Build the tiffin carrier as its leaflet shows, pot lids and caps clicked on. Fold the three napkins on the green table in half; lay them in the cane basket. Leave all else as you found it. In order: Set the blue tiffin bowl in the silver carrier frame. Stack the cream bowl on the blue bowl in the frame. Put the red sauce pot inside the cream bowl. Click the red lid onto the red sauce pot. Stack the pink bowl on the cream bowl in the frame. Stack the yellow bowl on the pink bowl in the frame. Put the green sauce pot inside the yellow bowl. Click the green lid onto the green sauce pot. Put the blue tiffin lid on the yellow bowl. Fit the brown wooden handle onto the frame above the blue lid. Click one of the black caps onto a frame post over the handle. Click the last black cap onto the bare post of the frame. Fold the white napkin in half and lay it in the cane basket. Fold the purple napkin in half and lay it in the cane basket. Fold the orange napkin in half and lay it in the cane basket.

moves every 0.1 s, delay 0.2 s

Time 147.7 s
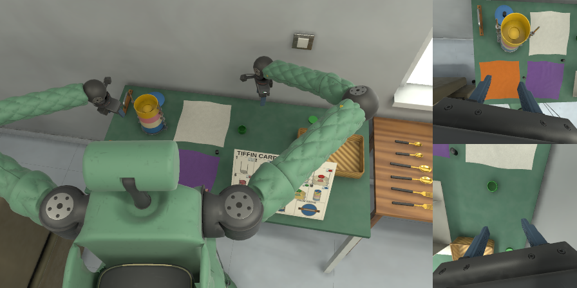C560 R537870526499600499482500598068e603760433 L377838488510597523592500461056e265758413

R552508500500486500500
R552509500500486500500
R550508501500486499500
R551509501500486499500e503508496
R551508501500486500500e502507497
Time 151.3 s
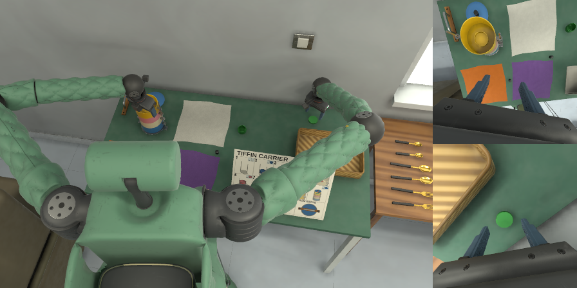C560 R602908527500600500425500566068e611781422 L412846494506599512586501449062e290759444

L549510508497505502500e555508538
L549510508497506502500e554507534
L549510508497506502500e555510531
L548510508496505502500e556511528
L548512508496505502500
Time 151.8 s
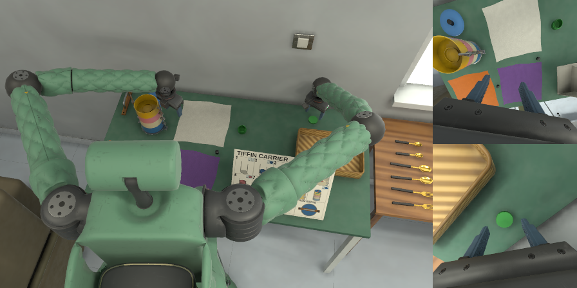C560 R602908527500600500425500566068e611780421 L439852499503600505580501440062e316763463

L548514509498506501500
L545518509499507500500
L543521510500507500500e554519515
L542524511500506500500e553520512
L542524511501506500500e552524509
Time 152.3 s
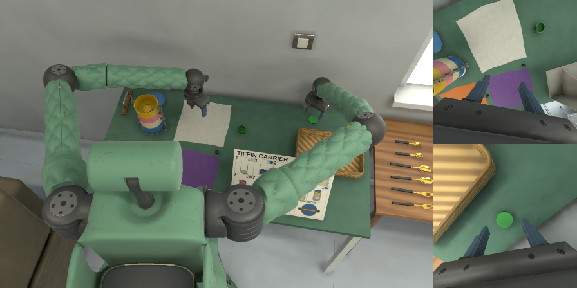C560 R602908527500600500425500566068e611780421 L465861504500600500573500431062e343769474

L542526510501507499500e553526507
L543525511501507499500e555525505
L542524511501506500500e554524502
L542525511501507500500e558525500
L540526511501507499500e555526497
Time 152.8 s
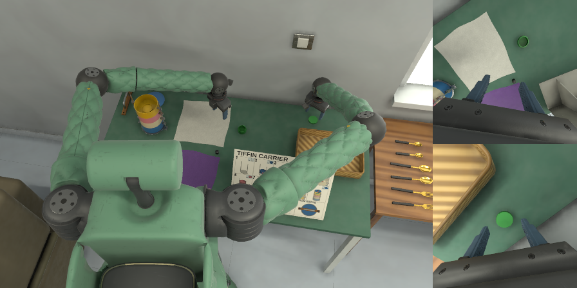C560 R602908527500600500425500566068e611780421 L489875510500600500564500423062e369779478

L537531509501505499500e554530494
L531535506501504500500e551532491
L522538503e542533489
L514536501e532531488
L507528500e525526490
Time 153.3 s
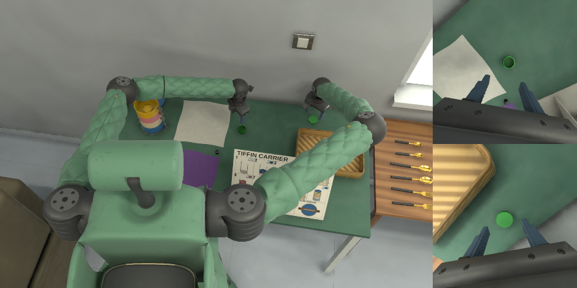C560 R602908527500600500425500566068e611780421 L509892514499600500556500417062e394790476

L503519499e521518492
L501510499e517513494
hold
hold
hold
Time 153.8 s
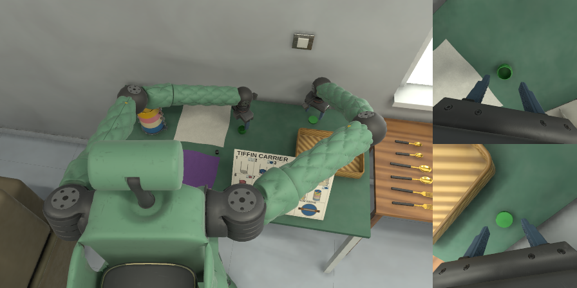C560 R602908527500600500425500566068e611780421 L513904514500600500556500417062e402799473

hold
hold
L498498499
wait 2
L499498499
hold
R499498499
R500502499 L499503499
R501506500 L499508499
R501512500 L499515499
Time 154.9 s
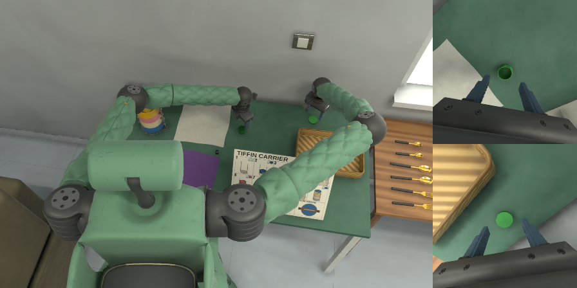C560 R602908527500600500425500566068e611780421 L512904515500600500556501417062e402799473

R502516500 L500519500
R502519499 L500522499
R500518499 L499521499
R499513499 L499517498
R499508499 L499512498e516513492
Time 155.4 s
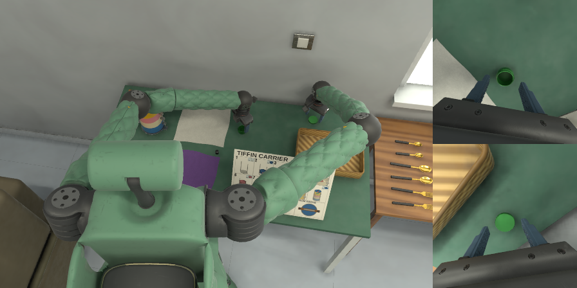C560 R604916528500600500425500566068e609785424 L513913515499600500556500417062e404805471

R499503499 L499505499e515508494
hold
hold
hold
R499497499500500500495 L499498499500500500495
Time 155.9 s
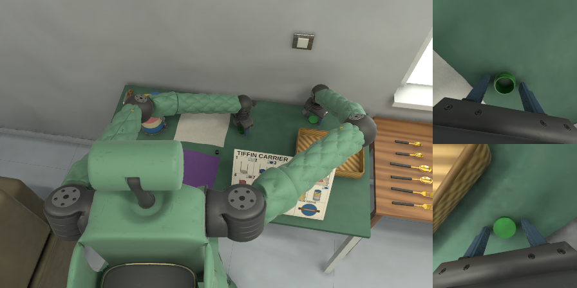C560 R604921528500600500425500566068e607788425 L513919515500600500556501417062e406808469

hold
hold
R499498498500500500495
hold
R500497498500500500495 L499498499500500499495
R500497499
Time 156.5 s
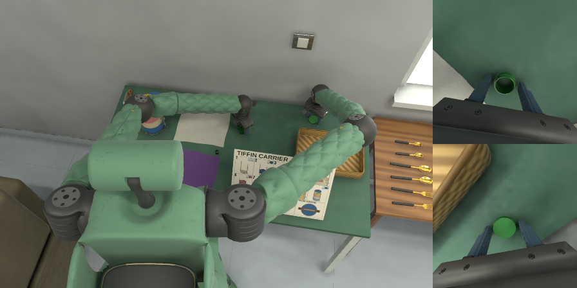C560 R603921528500600500425500566058e607788425 L513919515500600500556500417057e406808469

R499497499500500499495 L498498499500500500495
hold
R499498499500500500495 L499498499500500500495
hold
L500498498500500500495
